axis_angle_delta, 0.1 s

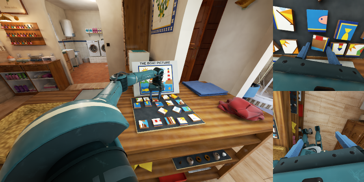R 357 -214 398, 0 0 -100, 0 -100 0, 110. L 535 506 30, 0 1 -100, -83 55 0, 55. Base. Head 57 30. Camera 79 76 441, 47 73 -50, 84 -55 0

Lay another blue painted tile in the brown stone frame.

right position: 0.0 0.0 0.0
left position: 0.0 0.0 0.0; rotation: -0.45 0.18 0.88 0.1; gripper: 4.5
base: 0.0 0.0 0.0
